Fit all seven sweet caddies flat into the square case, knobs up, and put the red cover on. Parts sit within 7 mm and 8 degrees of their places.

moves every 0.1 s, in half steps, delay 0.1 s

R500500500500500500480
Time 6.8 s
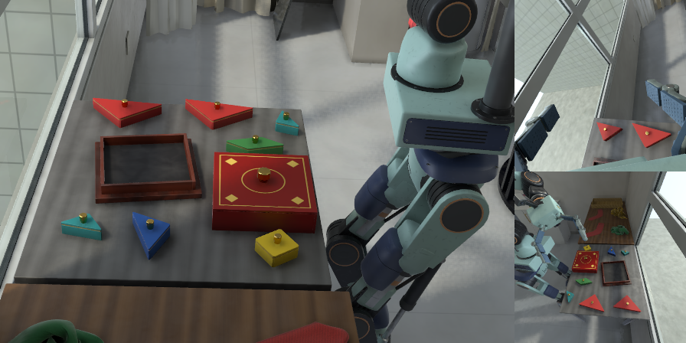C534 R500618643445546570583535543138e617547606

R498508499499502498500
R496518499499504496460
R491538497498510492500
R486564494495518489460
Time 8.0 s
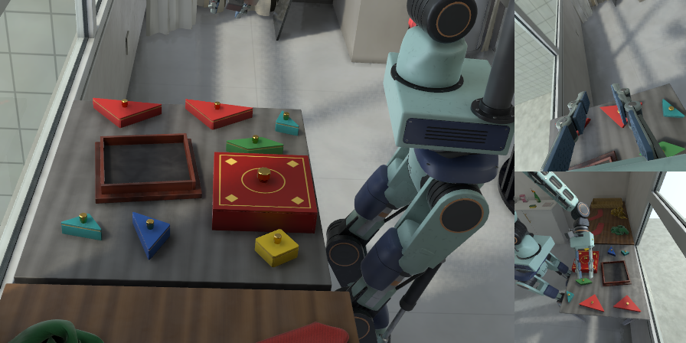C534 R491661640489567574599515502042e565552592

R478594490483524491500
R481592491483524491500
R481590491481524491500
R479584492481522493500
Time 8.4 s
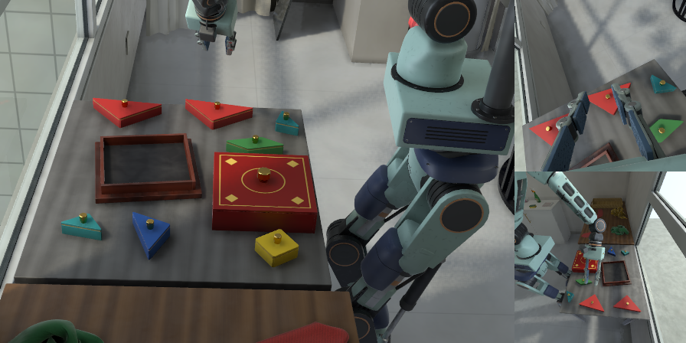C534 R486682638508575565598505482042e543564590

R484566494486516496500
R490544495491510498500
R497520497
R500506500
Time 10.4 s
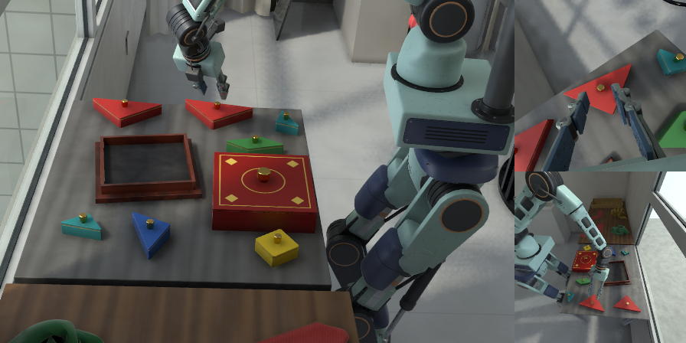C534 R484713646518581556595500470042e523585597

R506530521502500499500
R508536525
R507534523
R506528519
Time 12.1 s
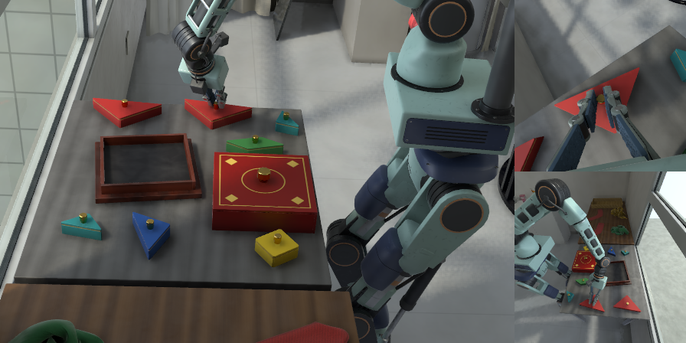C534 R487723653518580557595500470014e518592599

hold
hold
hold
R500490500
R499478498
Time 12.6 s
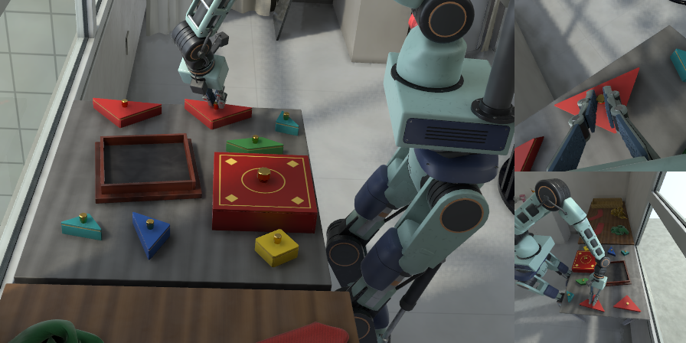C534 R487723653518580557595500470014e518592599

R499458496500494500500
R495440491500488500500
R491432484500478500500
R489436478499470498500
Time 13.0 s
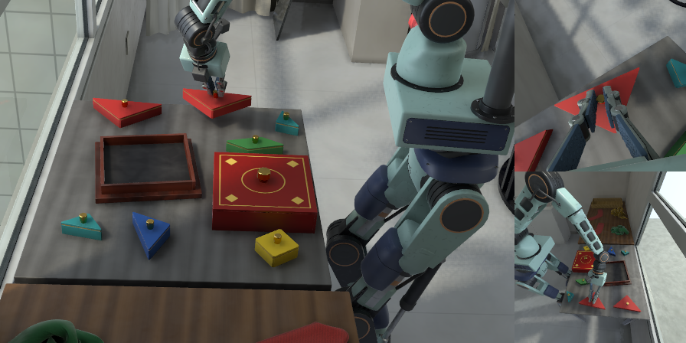C534 R486713652513580558597501477014e523585599

R489454476501466498500
R486472475502462499500
R486488475500462500500
R487496472500462500500
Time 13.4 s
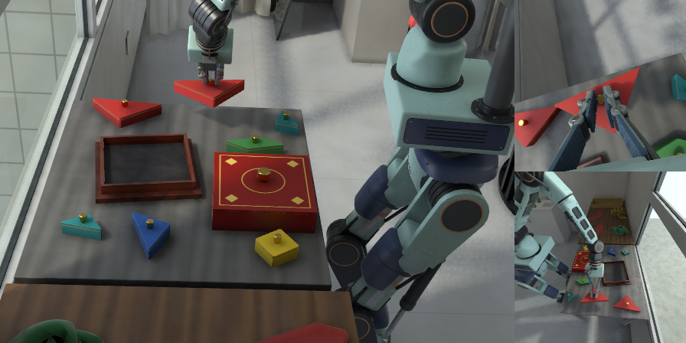C534 R483704646497580560600500504014e531575595

R487498472500462500500
R486498473500464500500
R484498474500462500500
R486498473500462500500
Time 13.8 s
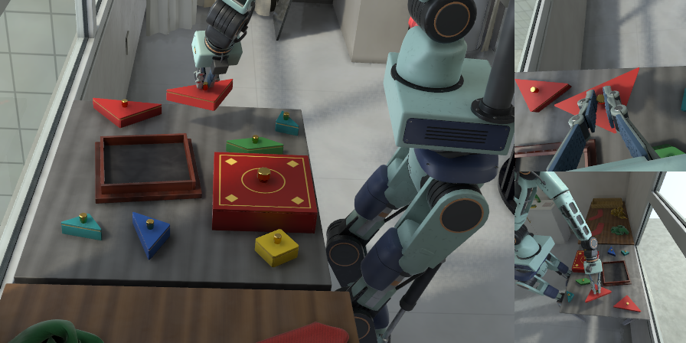C534 R480704640480580556595500532014e535571590

R487498472500462500500
R486500473500462500500
R486500473500462500500
R487500472500462500500e509486529
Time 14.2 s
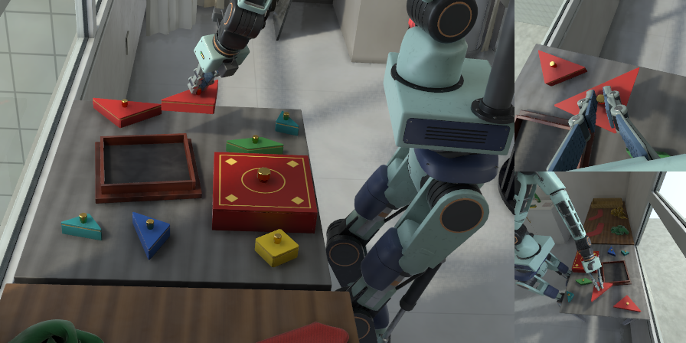C534 R477704634465580548581500559014e538569584

R487500472500462500500e508482562
R487498471500462500500e509484579
R485498471500460500500e510488581
R485498471500460500500e511492578
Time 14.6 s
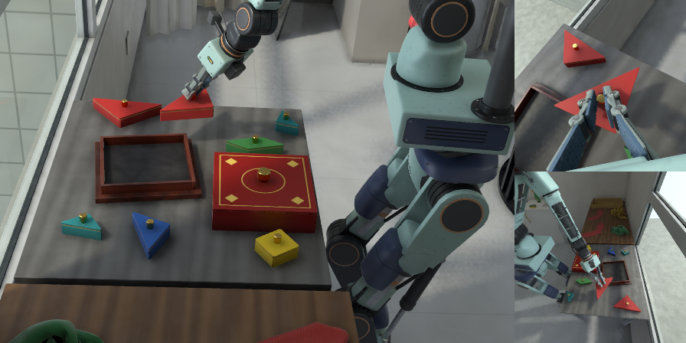C534 R474704628453580537561500579014e539566595

R487498471498462501500e510496576
R486498473498460501500e512500576
R487498472500460500500e512504574
R487498472500462500500e512506567
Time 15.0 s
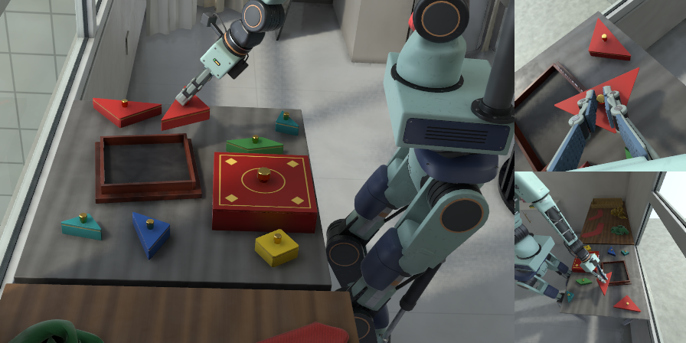C534 R471704621443580519531500595014e542566615

R487498471500462500500e513508565
R487500471500460500500
R487500472498460501500
R487500472498462501500
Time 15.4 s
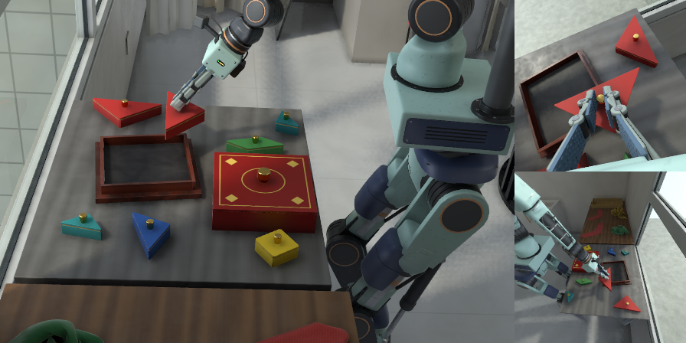C534 R468704615440580504506500600014e544567625

R487498472500462500500
R489498470500462500500
R489500470500462500500
R489500472498462501500
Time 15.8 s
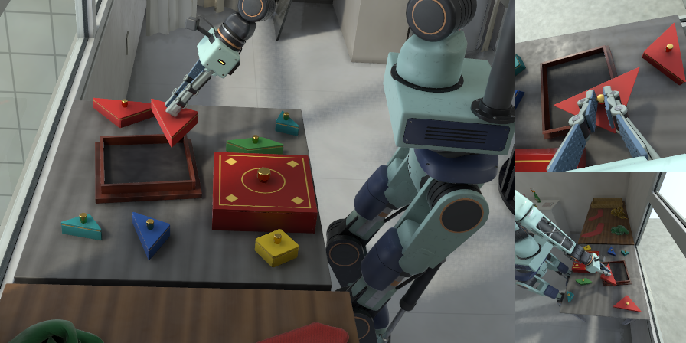C534 R466704609442581486477500597014e546570635

R487500472498462501500
R489498472500462500500
R489498470500460500500
R489498472498462501500
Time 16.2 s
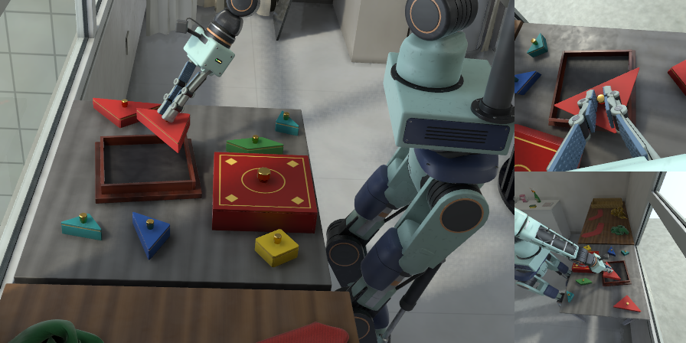C534 R463704603449581470450500586014e547576646

R488498474499462502500
R489498472499462502500
R489500470500462500500
R489500472500462500500
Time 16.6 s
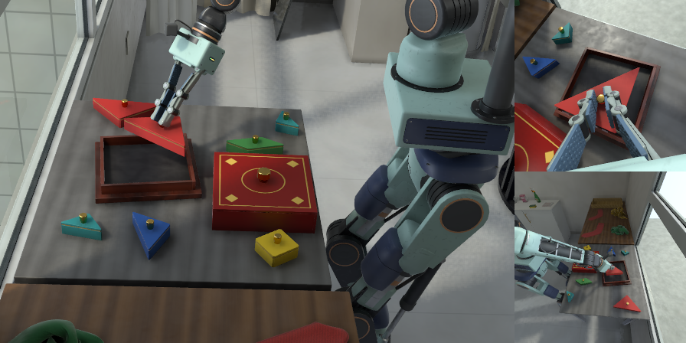C534 R461704597460581456427500568014e547586656

R489498470499462502500e486558529
R489498472499462502500
R490498474499462502500
R489500472498464501500
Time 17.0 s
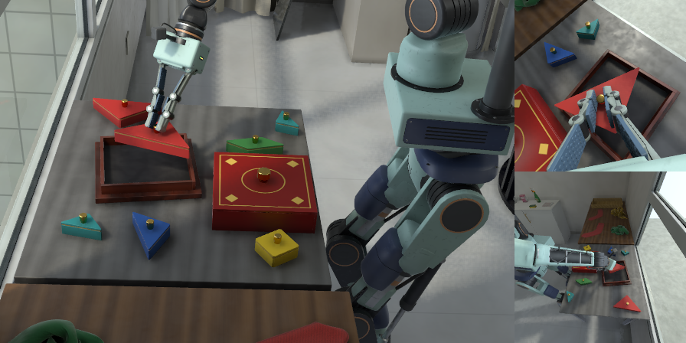C534 R459704590474580446410500543014e543598661

R489500472500464500500
R490500474501464502500
R493500483501478502500
R498500494
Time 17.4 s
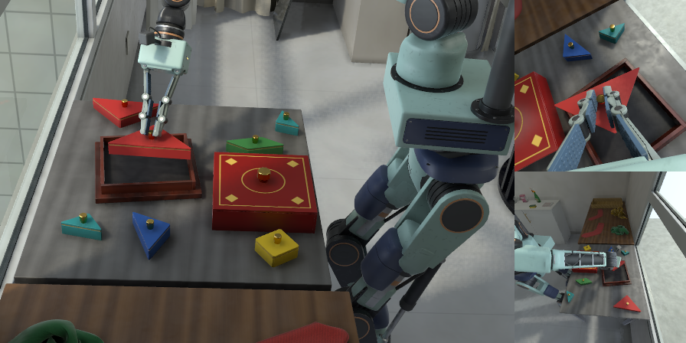C534 R456704585489580441402500518014e536608660

hold
R501498502
hold
hold
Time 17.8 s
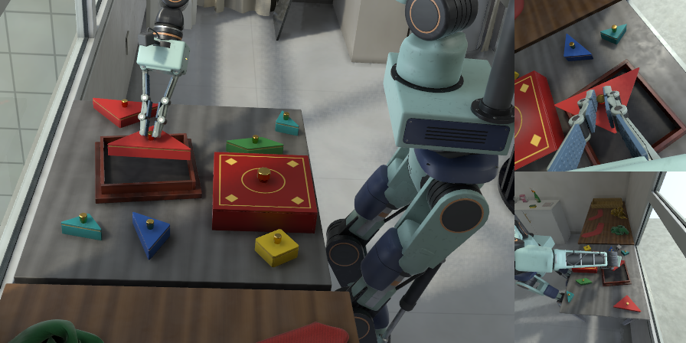C534 R456704585489580441402500517014e535608659

R497500489500484500500
R492502480500470500500e468542483
R492504480500474500500e470538482
R497502489500484500500e481522487
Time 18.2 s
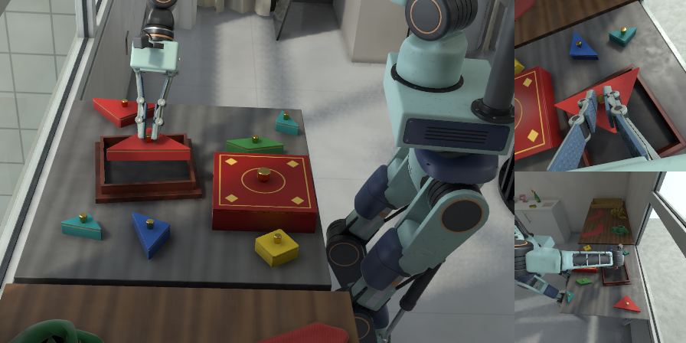C534 R455705582498580441400500504014e532613657

Re492508494
hold
R500500500
hold
hold
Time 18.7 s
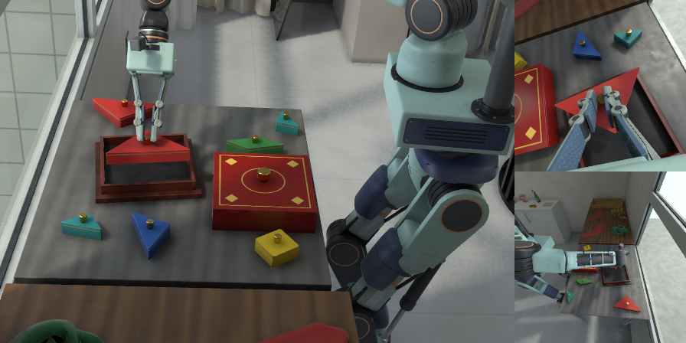C534 R455705581501580441400500499014e529615655

R501502498
R500506494
R500510487
R500512485498500501500
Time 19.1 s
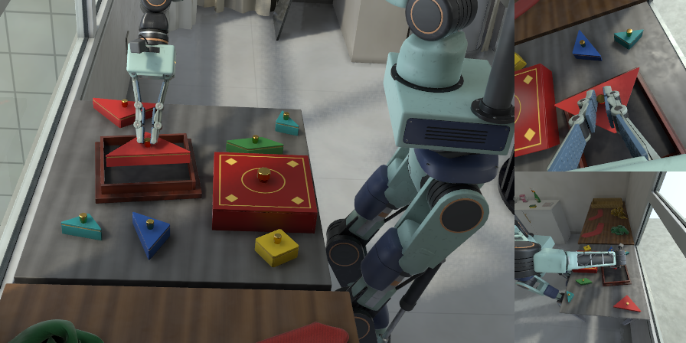C534 R455706580501580441400500499014e529616655

R501516489
R501518496
R502520499
R500522500
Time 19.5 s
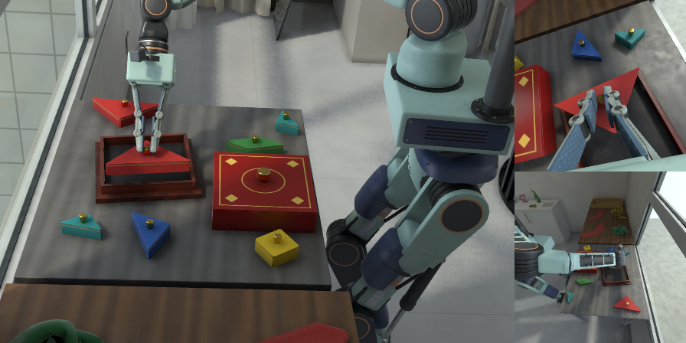C534 R455710578501580440400500499014e528618654

R500524500
R500526500
R501526498
R503524495
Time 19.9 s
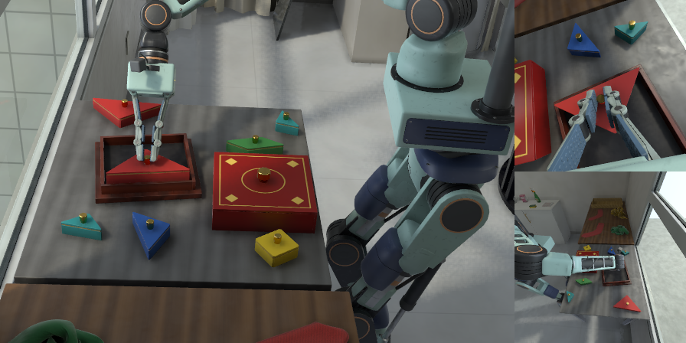C534 R455716578501580440400500499014e527621654

R503520497
R500512500
hold
R500502500
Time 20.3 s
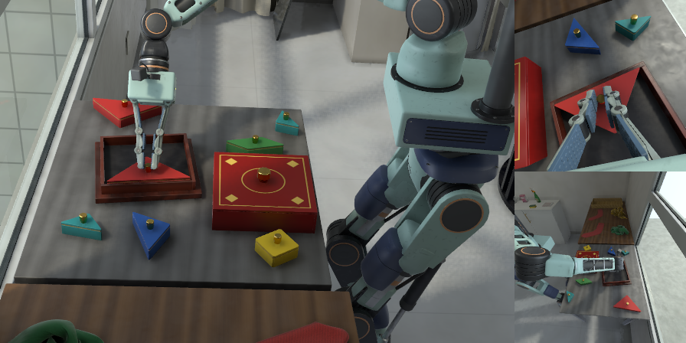C534 R456719577501580440400500499014e526624653

hold
hold
R500502500500500500519
hold
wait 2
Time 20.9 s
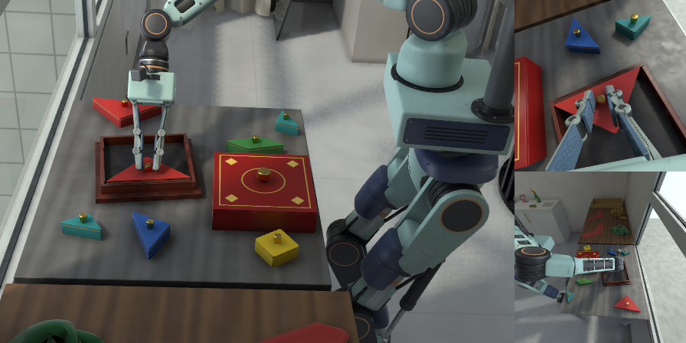C534 R456720577501580440400500499027e526624653

R500500500
hold
R500496500
R500490500
R498478509500502500500
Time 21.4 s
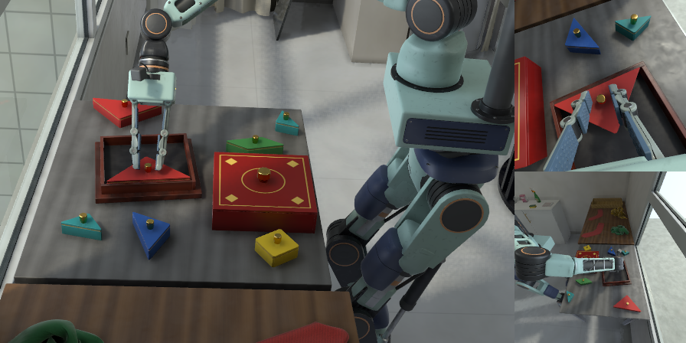C534 R456719577501580440400500499033e526624653

R496462522499508498500
R491460547499516498509e530476529
R486472577498526501500
R481486602496534501500
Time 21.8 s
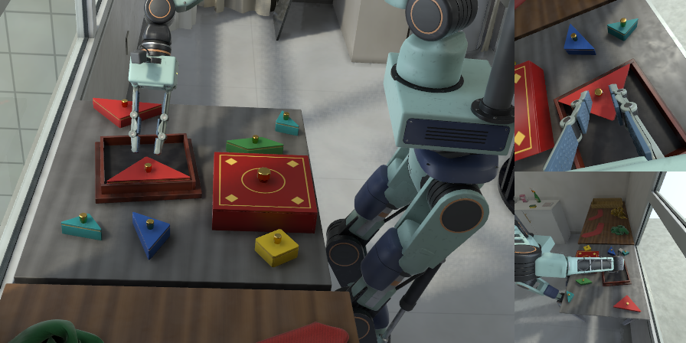C534 R453711587493580440401500511042e532618659

R479494609496536501500
R478498607496536501500e546500542
R479500611498538501500e546504541
R479502611498538501500
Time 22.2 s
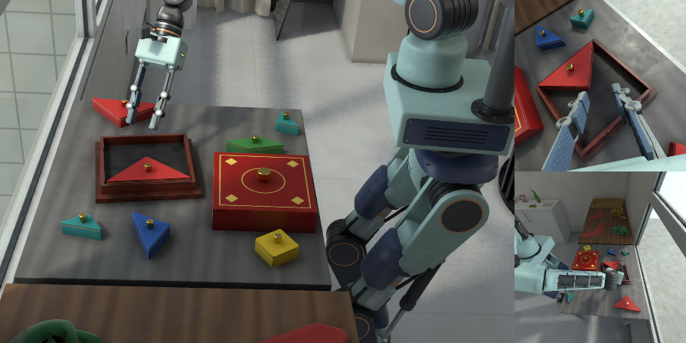C534 R449711608478578441406500535042e540617667

R479500609496536501500
R477500609497536503500
R477504611499538502500e534504523
R479506609499538502500e529508520
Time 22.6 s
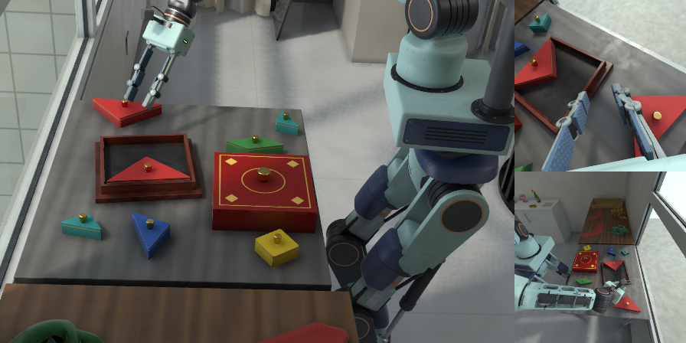C534 R444711633462576448420500560042e549617674

R480508606499536502500e522510516
R483508589499530502500e518506511
R488506558500520500500e510504505
R495504531500510500500e505504503
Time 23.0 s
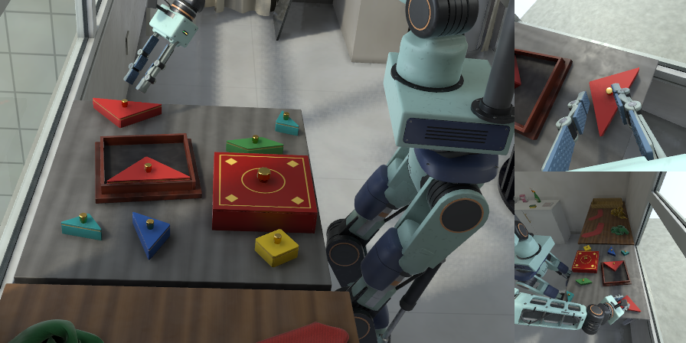C534 R441712654449575458437501577042e554620677

R497502511
hold
hold
hold
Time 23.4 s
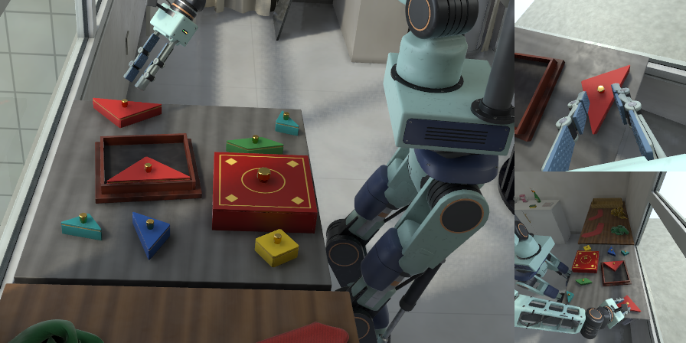C534 R440713656448575459439501579042e555620678

R494510495502502499500
R489520491
R482530482
R480536483
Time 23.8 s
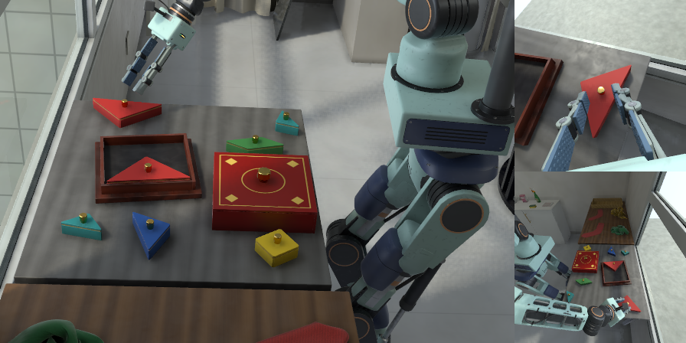C534 R438715655448575460439500579042e553621677

R482534482
R486526488
R489518491
R492512494
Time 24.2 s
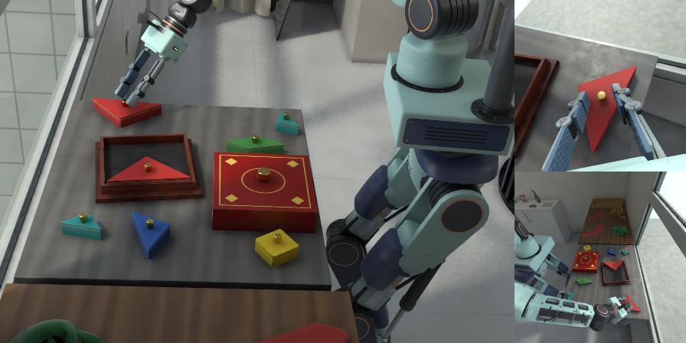C534 R435722651448575460439500579042e548626675

R495506497
R497504497
hold
hold
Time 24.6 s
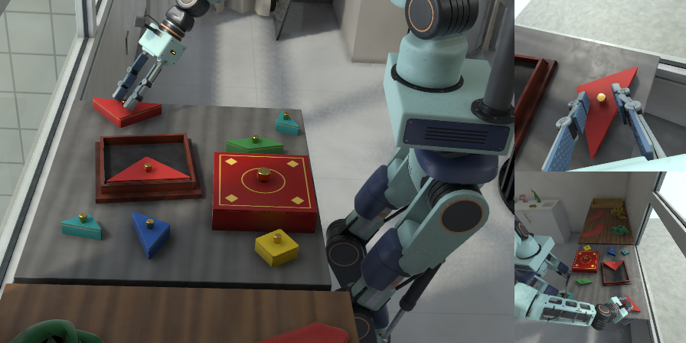C534 R434724650448575460439500579042e547628674

R500500500501502502460
R500500500501502502460
R500500500500500500460
hold
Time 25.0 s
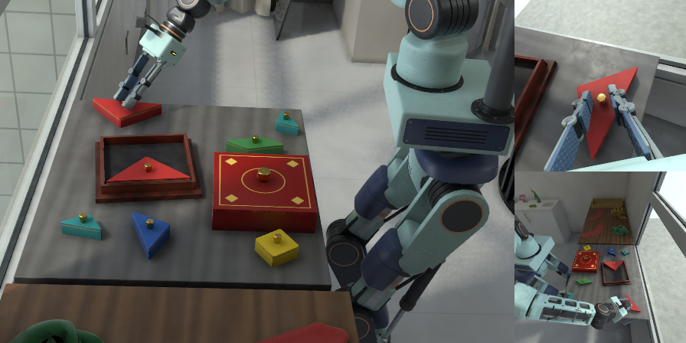C534 R434724650447575461440499580023e547627674

R500500500
hold
hold
hold
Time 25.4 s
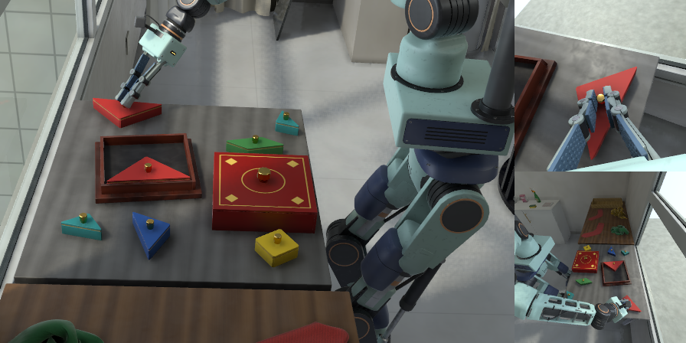C534 R433724651447575461440499580014e547627674

R500490500
R501478498
R504456493500504500500
R510440484500510500500e516436499
R520432469500520500500e520406490
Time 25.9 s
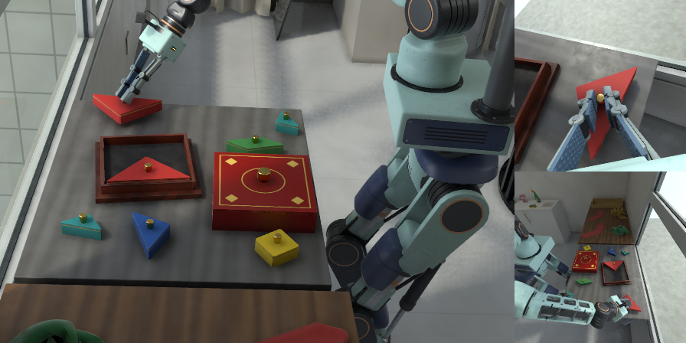C534 R434719650447575461441500581014e548623674

R526436455500530500500e514384471
R532452446499534498500
R533472444499534498500
R533488444499534498500
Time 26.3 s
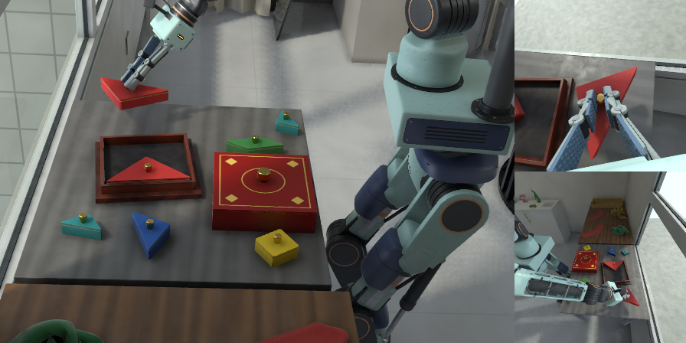C534 R439706641440575473459499591014e550599668

R532496446499536498500
R532498446499536498500
R532500446500536500500
R534500446500536500500
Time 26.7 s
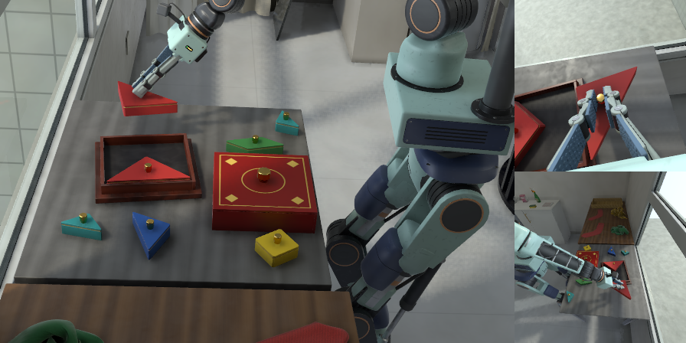C534 R446705629435575490485500599014e544582648

R533498444501536498500
R532498446501536498500
R531500445500536500500e477480390
R533500444500536500500e481488395
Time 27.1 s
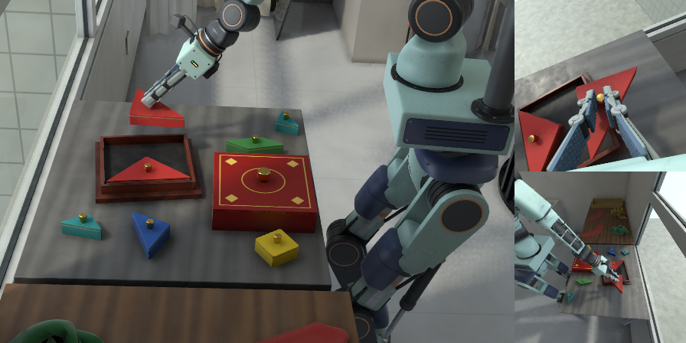C534 R454704617435575509513499599014e537573625

R533500442502536499500e486492406
R531500443499536498500e490500417
R533502442499536498500e492504425
R531504445500534500500e490510434
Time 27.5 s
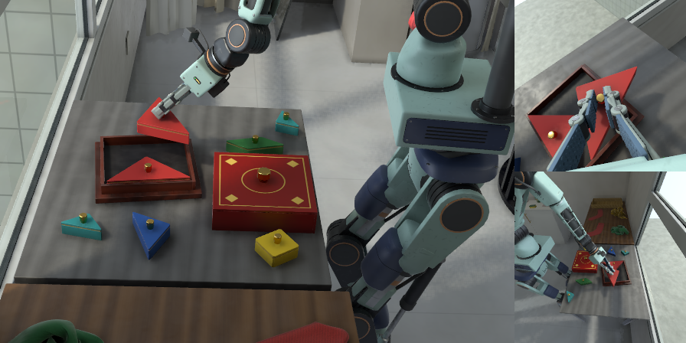C534 R461704605440575527540499592014e534571604

R531506449500532500500e490514445
R522506462499524498500
R513502475500514500500
R507500489
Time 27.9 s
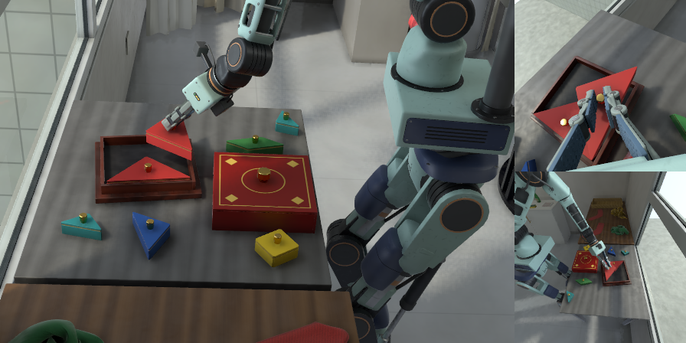C534 R468705594448575541561499579014e532574591

R503500497498502501500
hold
R498498501500500500500
hold
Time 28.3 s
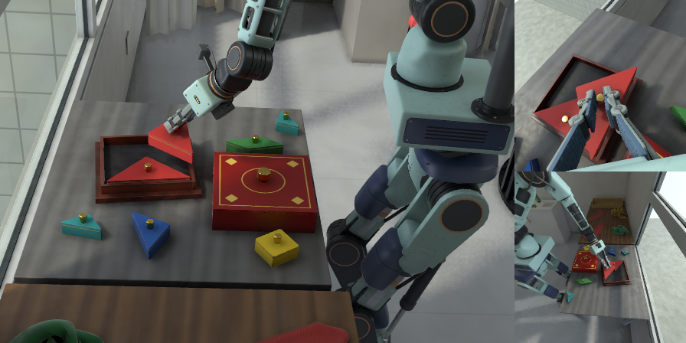C534 R468705593449575542563500578014e532574591

R500500500
R499506498
R497510497
R497516497
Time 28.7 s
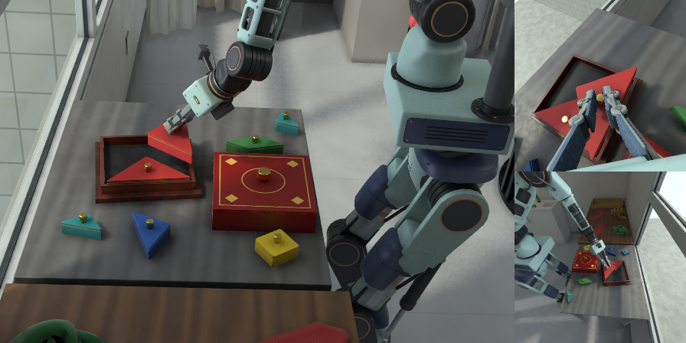C534 R468706593449575542563499578014e531574591

R498522499
R499522498
R502522499
R500524500
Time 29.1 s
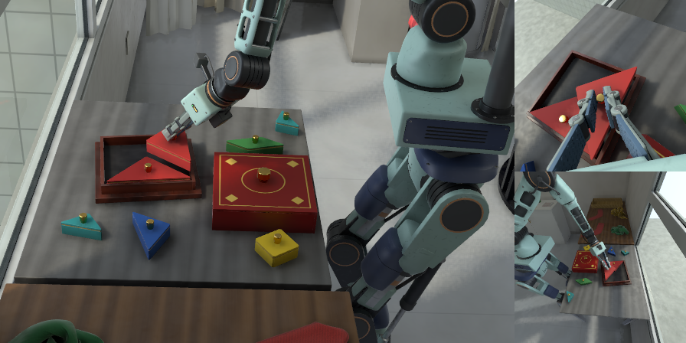C534 R467711592449575542563499578014e528578590

R501528498
R503526495
R505524494
R503518497
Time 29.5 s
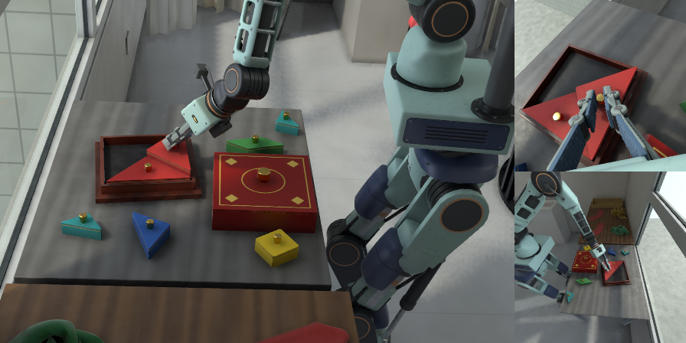C534 R468716592449575542563499578014e525582589

R502512499
hold
R500500500
hold
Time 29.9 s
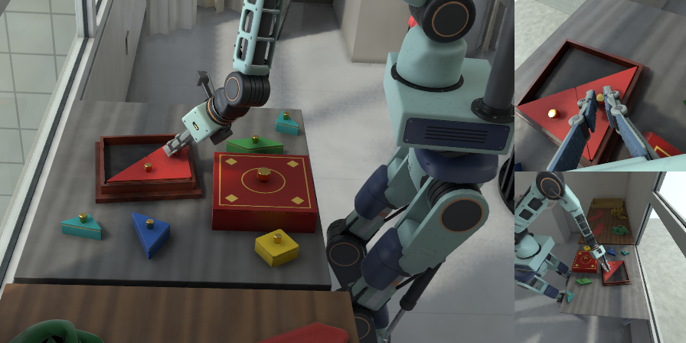C534 R468719592449575542563499578014e523585588

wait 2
R501502502500502500519
hold
R500500500500500500500
hold
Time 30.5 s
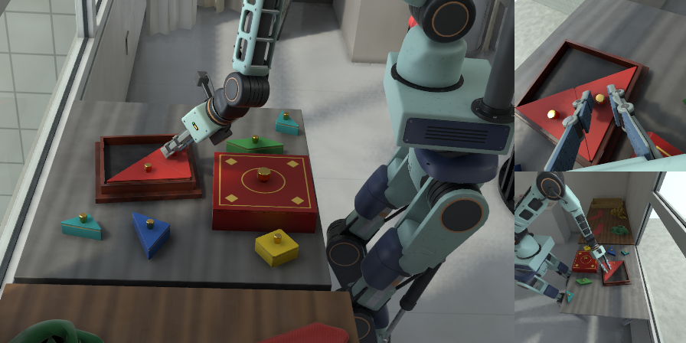C534 R468720592449575542563499578033e523585588

R500496500
R500490500
R502476491
R502460479
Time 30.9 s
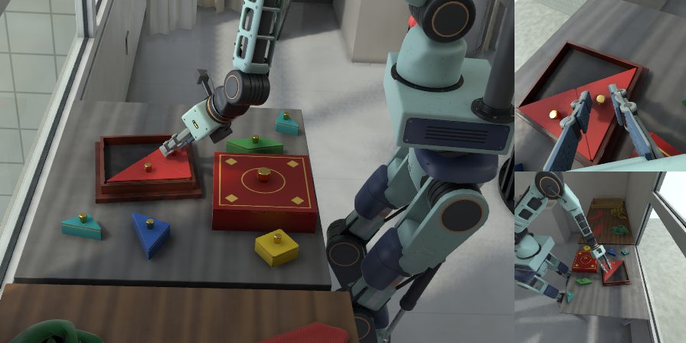C534 R468718592449575542563499578033e524584588

R501460454500504500509
R500470423499506498500
R499486400499506498500
R501494393499506498500
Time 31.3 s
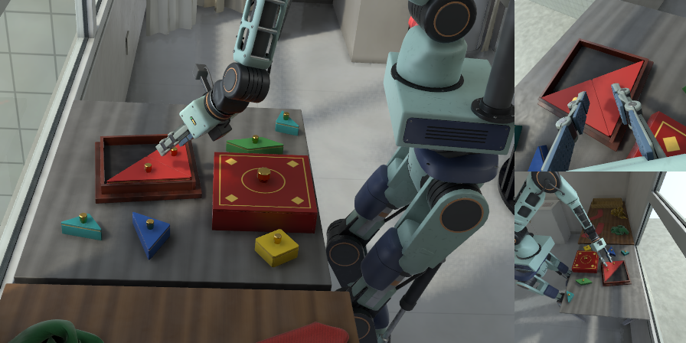C534 R468710576451576543566500576042e528581581

R501500393498508499500
R500500396498508501500
R501502391498506501500
R501504393499506498500
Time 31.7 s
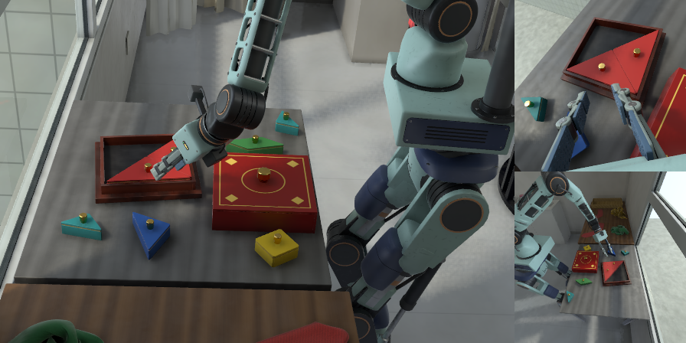C534 R468710555454576545569500572042e527586573

R501506393498506499500
R500510398498506499500
R501510414498504501500
R499506442498502501500
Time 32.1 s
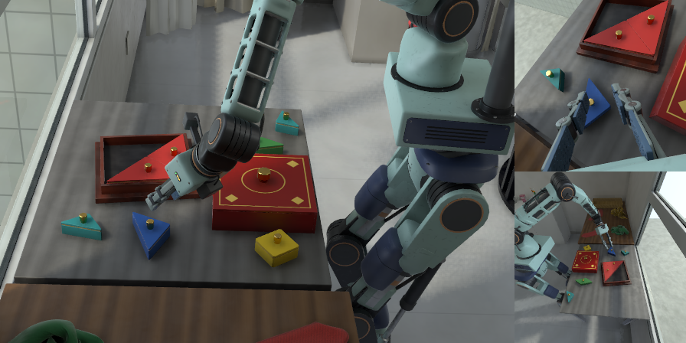C534 R469712530457577547573499568042e526599557

R500502471
R499502490
R499502498500500500500
hold
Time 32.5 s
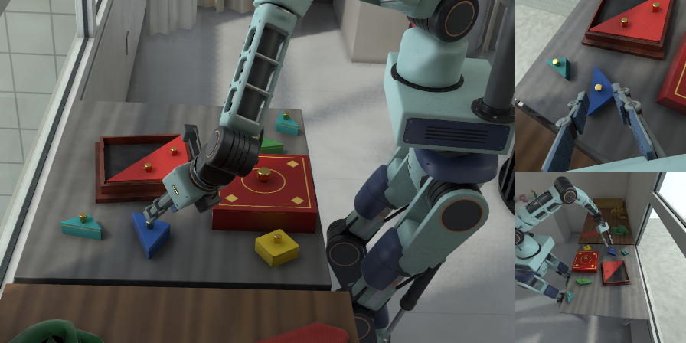C534 R469712526457578546573500568042e527601555

hold
R495508504e492510507
R486518510e488516508
R480530517
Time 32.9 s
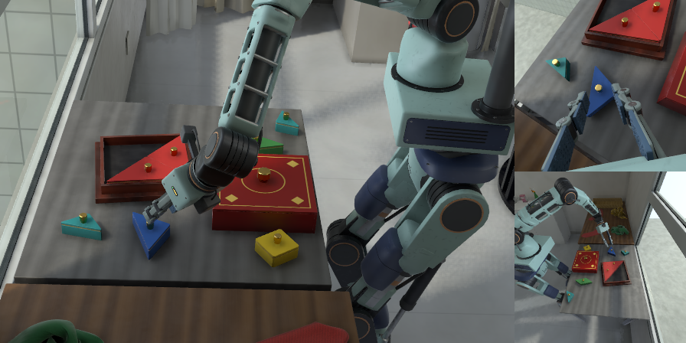C534 R468714527458578547574500568042e526602556

R476534518
R478532517498500501500
R483526513
R488518510
